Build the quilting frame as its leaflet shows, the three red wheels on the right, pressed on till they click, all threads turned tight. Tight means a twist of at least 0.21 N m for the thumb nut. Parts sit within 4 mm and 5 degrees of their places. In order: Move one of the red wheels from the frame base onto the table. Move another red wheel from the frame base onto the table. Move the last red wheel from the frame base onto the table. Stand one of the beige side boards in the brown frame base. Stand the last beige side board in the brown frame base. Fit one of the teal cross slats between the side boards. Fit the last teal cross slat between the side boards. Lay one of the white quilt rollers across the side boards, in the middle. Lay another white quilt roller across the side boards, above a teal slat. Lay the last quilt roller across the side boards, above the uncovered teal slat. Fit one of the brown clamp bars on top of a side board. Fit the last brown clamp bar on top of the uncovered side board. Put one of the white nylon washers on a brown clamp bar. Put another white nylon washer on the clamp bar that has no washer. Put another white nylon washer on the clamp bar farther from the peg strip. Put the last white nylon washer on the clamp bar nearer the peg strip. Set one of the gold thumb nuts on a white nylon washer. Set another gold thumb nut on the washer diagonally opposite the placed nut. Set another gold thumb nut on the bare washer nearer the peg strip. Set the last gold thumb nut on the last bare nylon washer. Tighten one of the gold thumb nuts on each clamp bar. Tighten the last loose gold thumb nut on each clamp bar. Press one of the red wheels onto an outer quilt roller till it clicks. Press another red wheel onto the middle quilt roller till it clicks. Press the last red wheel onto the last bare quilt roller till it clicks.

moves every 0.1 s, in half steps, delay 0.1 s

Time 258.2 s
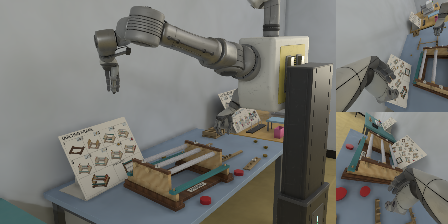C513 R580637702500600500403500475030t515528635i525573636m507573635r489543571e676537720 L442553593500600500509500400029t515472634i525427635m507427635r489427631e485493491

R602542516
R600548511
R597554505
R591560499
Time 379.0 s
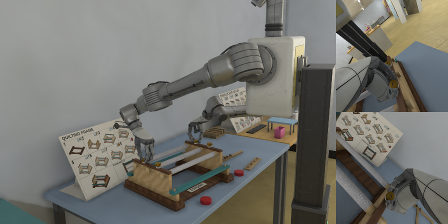C513 R535640684500600499416500554020t515532634i526568635m507568635r489546560e645593682 L468640617500600500423500564021t515469634i526432635m507432635r489453560e489557567

Rt500511497 Lt499494499i499504499m500504499
Rt500511497 Lt499493499i499505499
Rt500505498i500498499m500498499 Lt500496499i499502499m500502499
R499498498t500499500i500499500m500499500 L501498497t500500499i501500500m500500499
R499498498500498500500i500501500m500501500 L501498497500498500500t500501500i500499500
Lt500501500m500499500
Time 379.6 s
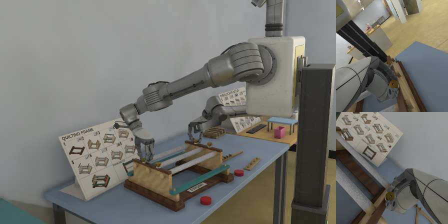C513 R535640684500600499416501554021t515531634i526568635m507567635r489546560e644593683 L468640617500600500423500564022t515469634i526431635m507431635r489453560e489557567

R501498497500484500500t500500499i500502500m500502500 L502498495500486500500t500501500i500499500
R501498497500462500500t500499500i500502500m500502500 L502498495500462500500t500502500m500499500
R501498497500434500500t499497500i500504500m500504500 L502498495500434500500t500502500i500498500m500498500e476500464
R500498496500408500500i500503500 L502500495502410499500t500501500
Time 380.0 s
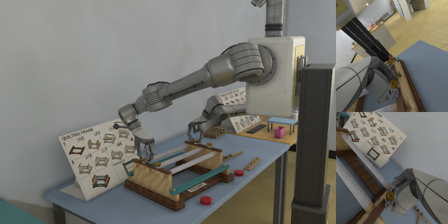C513 R535640684501600499409501543024t515529634i526570635m507569635r489546560e646589686 L467640617500600500416500554025t515470633i527429636m507430635r489453560e488558566

R500496496499394503500t500499500m500503500r500498505 L500498494502398499500t500501500i499497500m500497500r500502504
R501494497498396501500i500501500m500502500 L500496494502398499500r500503507e457514392
R503494501498402501500r500499507 L501496493502402499500t500501501m500498500r500503507
R502494506498408501500r500499506 L502498495502406499500t500501501r500501506
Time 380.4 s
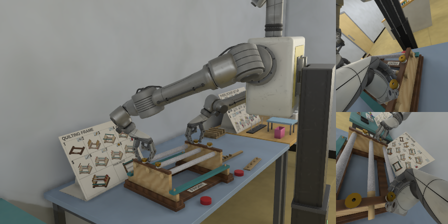C513 R535641683501600501403501474030t515527634i526573635m507573635r489545564e641565704 L467640617499600499401499490029t515471633i526426636m507427635r489455564e480559547

R502494504497410499500r500499505 L502498495504410498500
R502494499497404499500r500499503 L502498495504406498500t500501500r500500503e486506400
R500492494496398500500 L502500495502400499500
R499492492496394500500r500500501 L502500495502398499500e504518412
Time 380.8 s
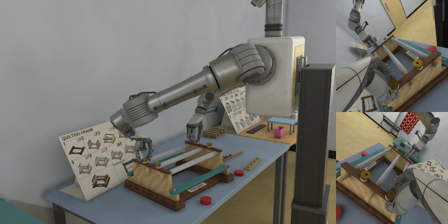C513 R535641685501600502433502426030t515527634i526574635m507574635r489543570e625549711 L467640617499600499423498437030t515472634i526426636m507426635r489456570e475561525

R500494494497396497500 L505500496504400500500e525556420
R500496496498398496500 L507498497504400500500
R498498496501394497500 L507498497503396501500e567610459
R498498496501396497500 L504498498503398503500
